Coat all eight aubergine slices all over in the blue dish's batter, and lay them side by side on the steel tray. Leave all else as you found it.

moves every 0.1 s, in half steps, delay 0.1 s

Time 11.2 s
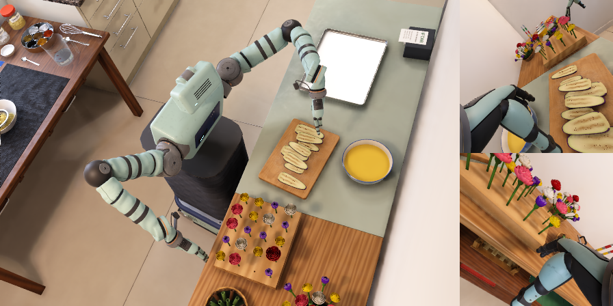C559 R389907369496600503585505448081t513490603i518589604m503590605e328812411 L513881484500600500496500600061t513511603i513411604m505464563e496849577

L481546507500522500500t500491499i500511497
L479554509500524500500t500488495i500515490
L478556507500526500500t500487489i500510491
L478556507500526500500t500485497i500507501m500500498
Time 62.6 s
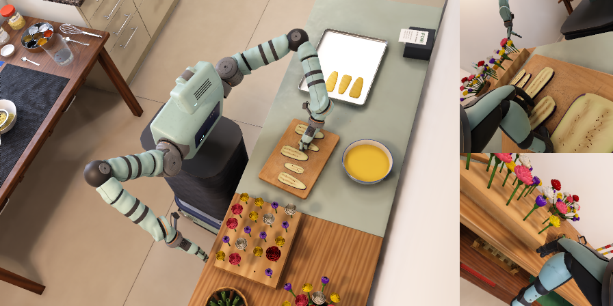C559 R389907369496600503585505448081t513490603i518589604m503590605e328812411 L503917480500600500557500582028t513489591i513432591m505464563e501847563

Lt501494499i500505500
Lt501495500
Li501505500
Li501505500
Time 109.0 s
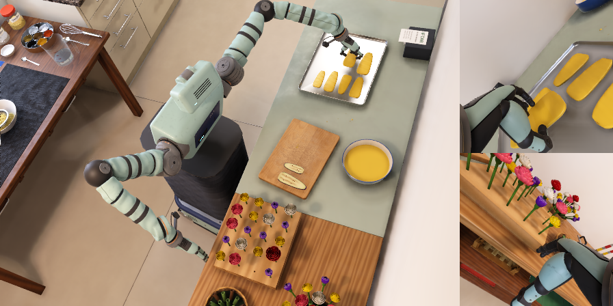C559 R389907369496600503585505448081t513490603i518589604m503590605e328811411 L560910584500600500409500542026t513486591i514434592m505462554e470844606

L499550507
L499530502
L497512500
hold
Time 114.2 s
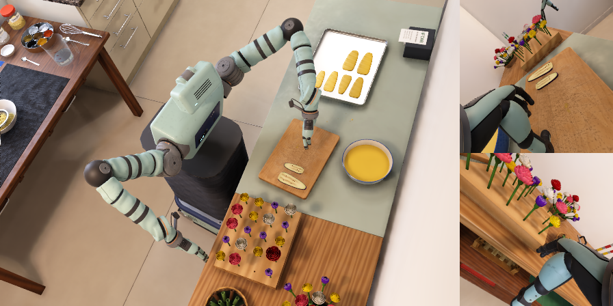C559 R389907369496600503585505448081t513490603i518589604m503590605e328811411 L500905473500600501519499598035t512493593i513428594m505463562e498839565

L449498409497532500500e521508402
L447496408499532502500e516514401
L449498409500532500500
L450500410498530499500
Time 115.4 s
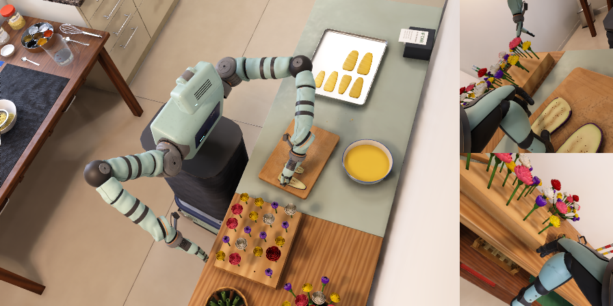C559 R389907369496600503585505448081t513490603i518589604m503590605e327812411 L482910440500600500555500584035t512493593i513428594m505463562e502848529

hold
L502496507
hold
hold
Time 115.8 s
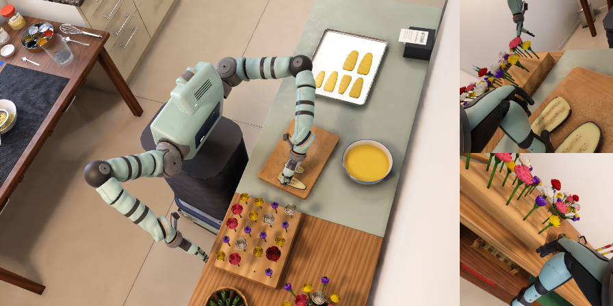C559 R389907369496600503585505448081t513490603i518589604m503590605e327812411 L482909440500600500555500584035t512493593i513428594m505463562e502848529

hold
L499512502e499506492
L499526502501500498500e499510489
L499530502e501516490
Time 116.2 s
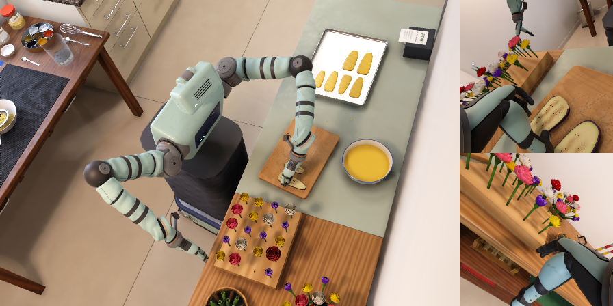C559 R389907369496600503585505448081t513490603i518589604m503590605e328812411 L482913440500600500555500584035t512493593i513428594m505463562e502849528

L500526503
L499514502
hold
Li500500501
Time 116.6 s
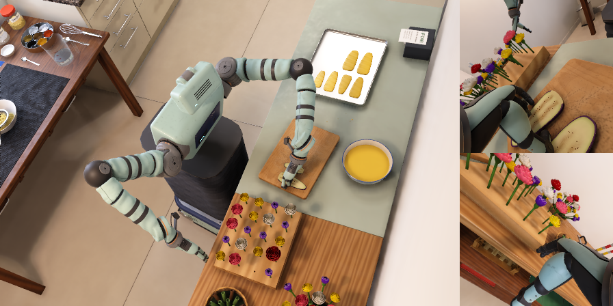C559 R389907369496600503585505448081t513490603i518589604m503590605e327812411 L482916440500600500555500584035t512493593i512428593m505463562e502851528

Lt500498499i500503498
Lt501494498i501505498
Li501505498
Li501504500
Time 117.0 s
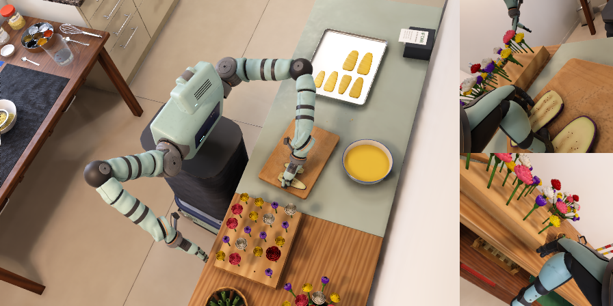C559 R389907369496600503585505448081t513490603i518589604m503590605e328812411 L482917440500600500555499584028t513489591i513433591m505463562e502851528

Lt500495499i500505500
Lt500495500i500505500
Lt500497500i500503500
L500498503t500499500
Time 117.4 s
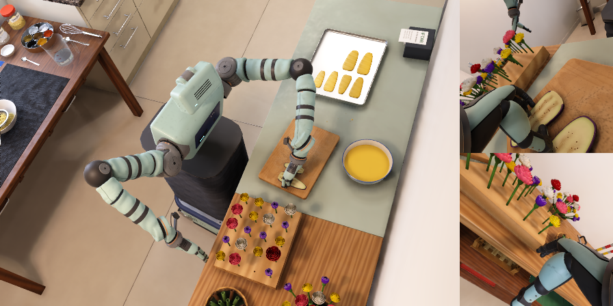C559 R389907369496600503585505448081t513490603i518589604m503590605e327812411 L482917440500600500555499584024t513486591i513436592m505463562e502851528

L500498503t500498499i500503499m500500497
L500490503
L503480503t501496500i501504499
L520472507500492500500i501504499m500500497
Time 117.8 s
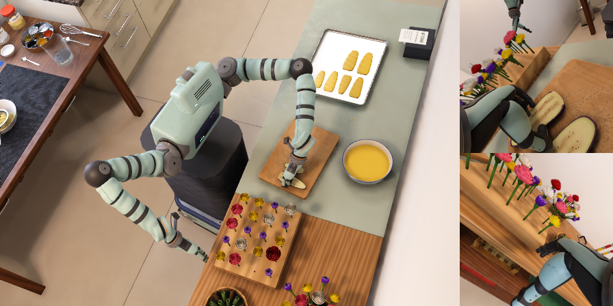C559 R389907369496600503585505448081t513490603i518589604m503590605e327812411 L483915440500600501555499584023t513485590i513437591m505463559e502850528

L541466511500482500500
L558462512500476500500t500496499i500504499m500500497
L571460513500472500500m500500497
L578464514500468500500e497476519
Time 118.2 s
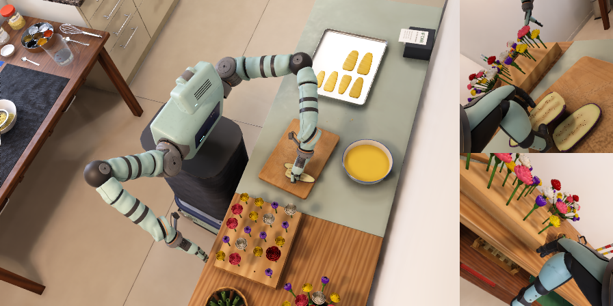C559 R389907369496600503585505448081t513490603i518589604m503590605e327812411 L495907442500600501540499592023t514485591i514437591m505463556e502846533

L578468514498466499500
L579476515498466499500
L581484516500466500500
L584492516501466498500
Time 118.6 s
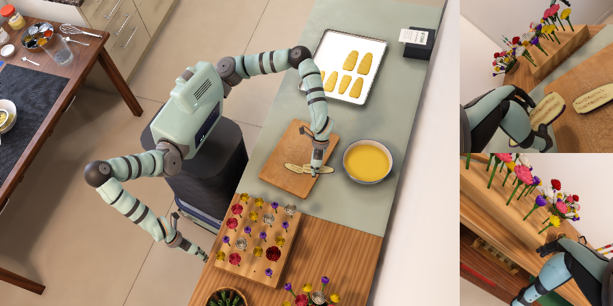C559 R389907369496600503585505448081t513490603i518589604m503590605e328811411 L513903445499600500515500599022t514485591i514437591m505463555e502843537

L585496515500464497500
L584496516498464499500
L584496516500464500500
L584498516501464498500e498502480
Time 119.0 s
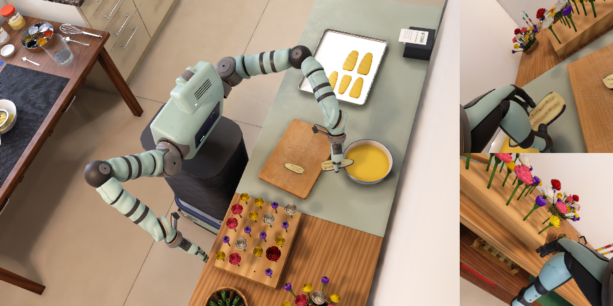C559 R389907369496600503585505448081t513490603i518589604m503590605e328811411 L532902448499600500487499599022t514485591i514437591m505463555e502843537

L582498515500464497500e498504477
L583496513500466497500e499512470
L581498513500466497500
L566498512500470497500
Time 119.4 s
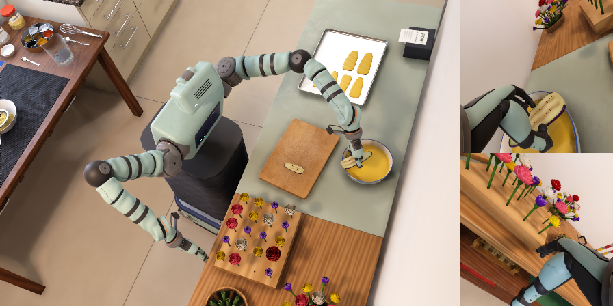C559 R389907369496600503585505448081t513490603i518589604m503590605e327812411 L551902451499600501462499592022t514485591i514437591m505463555e502845531

L548496509498480499500
L526496506500490500500
L506498505501496498500
L497498503
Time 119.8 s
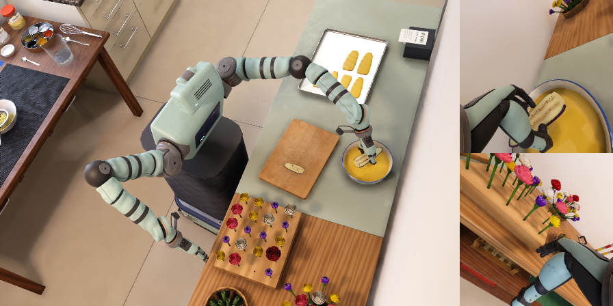C559 R389907369496600503585505448081t513490603i518589604m503590605e327812411 L558902452499600501453499588022t514485591i514437591m505463555e501847528

hold
hold
hold
hold
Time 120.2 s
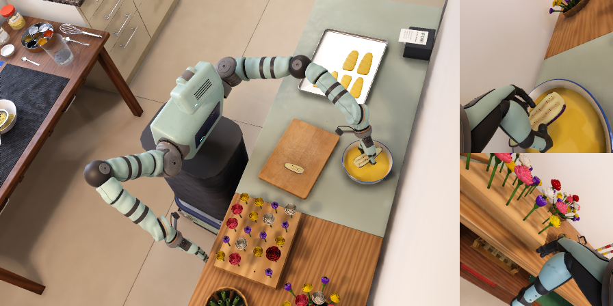C559 R389907369496600503585505448081t513490603i518589604m503590605e327812411 L557902452500600501453499588022t514485591i514437591m505463555e501847528

L496498502
hold
hold
hold
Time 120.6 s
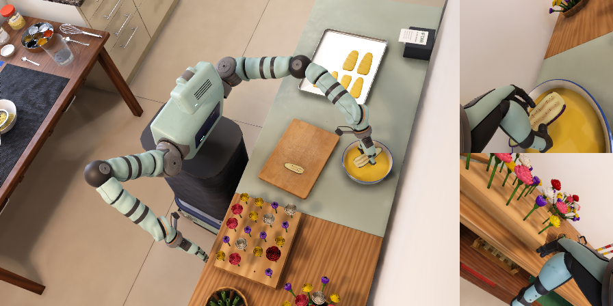C559 R389907369496600503585505448081t513490603i518589604m503590605e327812411 L557903451500600501453499588022t514485591i514437591m505463555e501847528

hold
Le504520501
Le507530504
Le506532505
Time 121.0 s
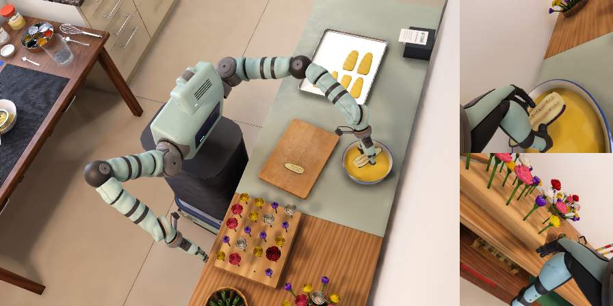C559 R389907369496600503585505448081t513490603i518589604m503590605e327812411 L557903451500600501453499588022t514485591i514437591m505463555e502850530

Le506530502
hold
hold
hold
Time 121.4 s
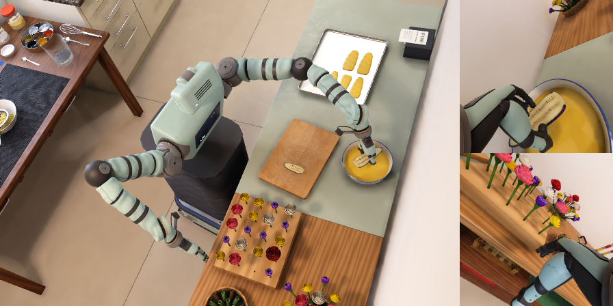C559 R389907369496600503585505448081t513490603i518589604m503590605e327812411 L557903452500600501453499588022t514485591i514437591m505463555e503853531

hold
L496522502
L496550502
L497560500497500500500
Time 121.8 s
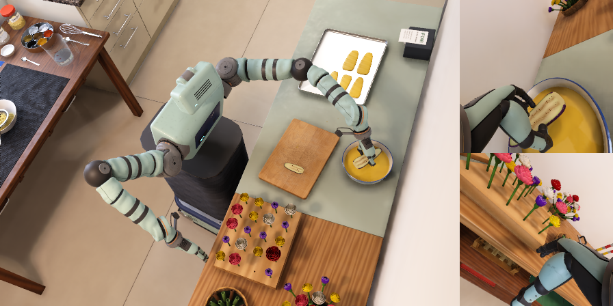C559 R389907369496600503585505448081t513490603i518589604m503590605e327812411 L557908451500600501453499588022t514485591i514437591m505463555e503856531

L497556500
L497542503
L497526503
hold
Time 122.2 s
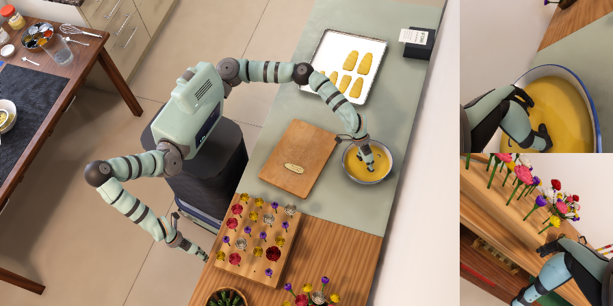C559 R389907369496600503585505448081t513490603i518589604m503590605e327812411 L557918451500600500453500588022t514485591i514437591m505463555e504861530

hold
L497494503
L497492503
hold
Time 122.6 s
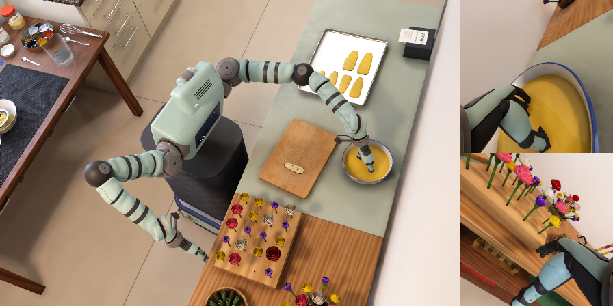C559 R389907369496600503585505448081t513490603i518589604m503590605e327812411 L557918451500600500453500588022t514485591i514437591m505463555e504861530

L499494502
L499494502
L497492503
L497492503
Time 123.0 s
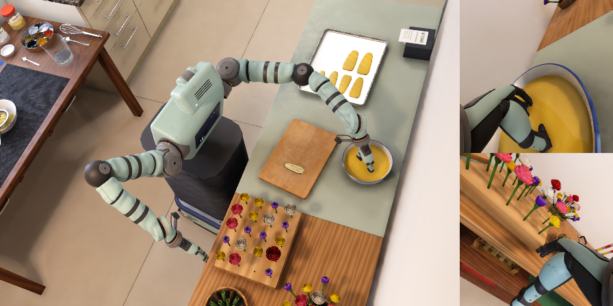C559 R389907369496600503585505448081t513490603i518589604m503590605e327812411 L557917451500600500453500588022t514485591i514437591m505463555e504861530

hold
L497494503
L497494503
L499492502
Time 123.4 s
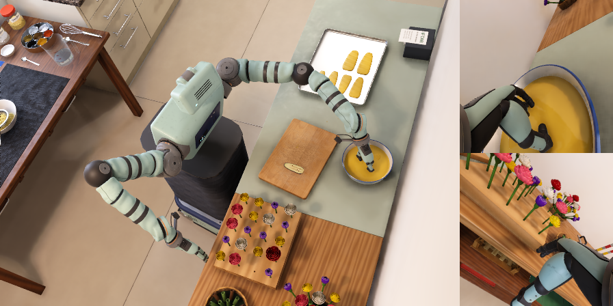C559 R389907369496600503585505448081t513490603i518589604m503590605e327812411 L557917451500600500453500588022t514485591i514437591m505463555e504861531

hold
L497494503
L497494503
L497492503
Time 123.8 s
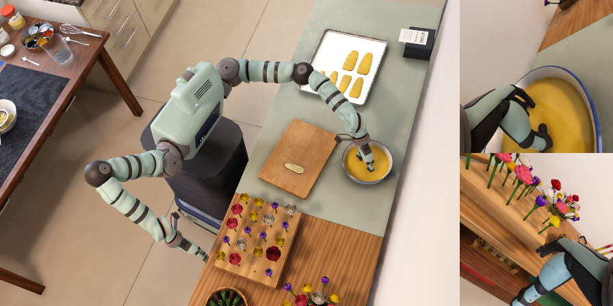C559 R389907369496600503585505448081t513490603i518589604m503590605e327812411 L557916451500600500453500588022t514485591i514437591m505463555e504860531

hold
L497494503
L500492503
L500492503
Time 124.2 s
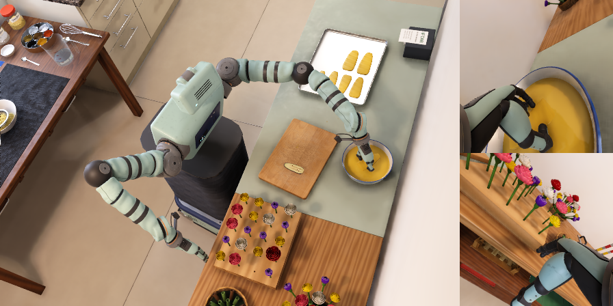C559 R389907369496600503585505448081t513490603i518589604m503590605e327812411 L557915451500600500453500588022t514485591i514437591m505463555e504860531

L497494503
L496494502
L499492502
hold
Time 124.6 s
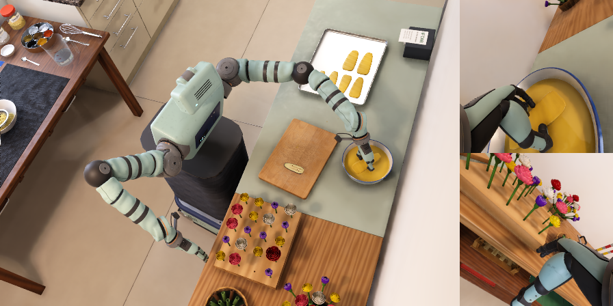C559 R389907369496600503585505448081t513490603i518589604m503590605e327812411 L557914451500600500453500588022t514485591i514437591m505463555e504860531

L497494503
L497492503
hold
L497494503
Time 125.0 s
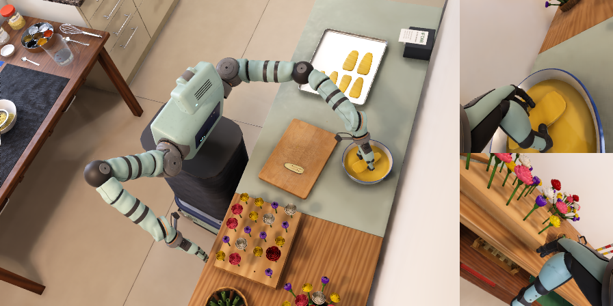C559 R389907369496600503585505448081t513490603i518589604m503590605e327812411 L557914451500600500453500588022t514485591i514437591m505463555e504859531

L497494503
L497492503
hold
L499494502
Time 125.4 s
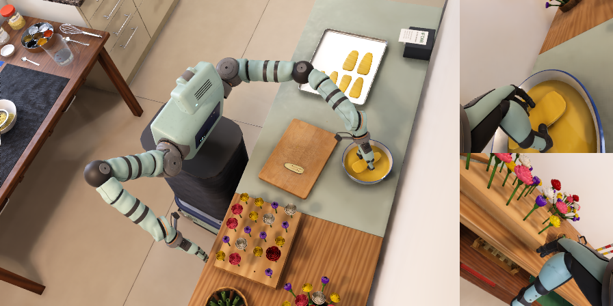C559 R389907369496600503585505448081t513490603i518589604m503590605e327812411 L557913451500600500453500588022t514485591i514437591m505463555e504859531

L499494502
L497492503
hold
L499494504
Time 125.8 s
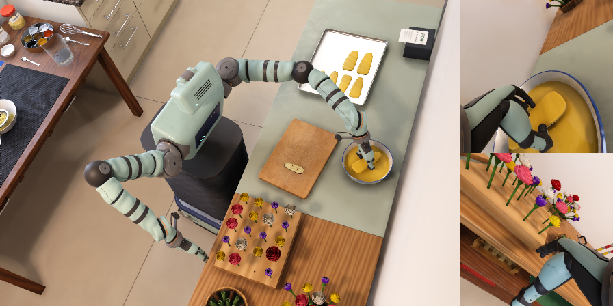C559 R389907369496600503585505448081t513490603i518589604m503590605e327812411 L557912451500600500453500588022t514485591i514437591m505463555e504858531

L497494503
L497492503
hold
L499494502
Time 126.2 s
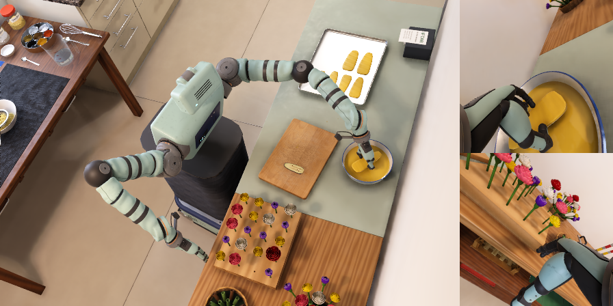C559 R389907369496600503585505448081t513490603i518589604m503590605e327812411 L557911451500600500453500588022t514485591i514437591m505463555e504858531

L499494502
hold
hold
L497474503
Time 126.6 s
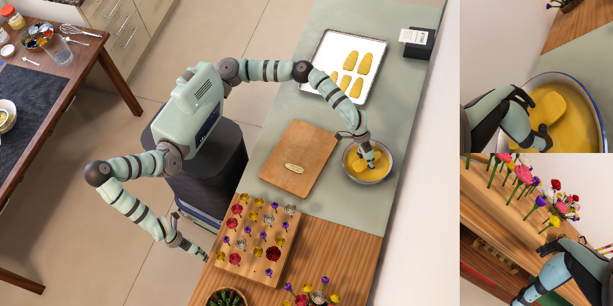C559 R389907369496600503585505448081t513490603i518589604m503590605e327812411 L557911451500600500453500588022t514485591i514437591m505463555e503858531

L498454509
L494452537501496498500
L491462569501490498500e503460568
L490478594500488500500e498462588
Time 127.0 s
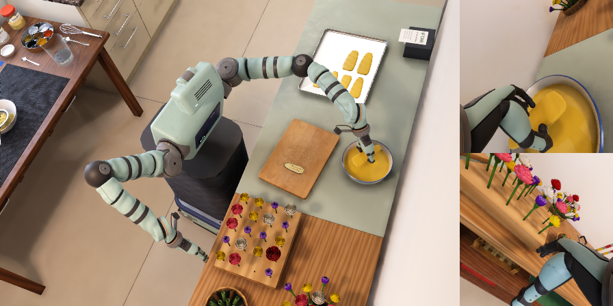C559 R389907369496600503585505448081t513490603i518589604m503590605e327812411 L556903458501600500449500586022t514485591i514437591m505463555e504851540

L490492607499486502500
L491500613500486503500
L489502612502486501500
L489500612502486501500
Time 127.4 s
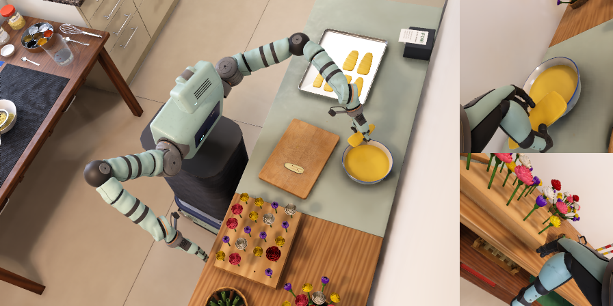C559 R389907369496600503585505448081t513490603i518589604m503590605e328811411 L554902482501600500441501580022t514485591i514437591m505463555e501846562

L489498612502486501500
L489500612502486501500
L490500610500486500500
L490500610500484500500
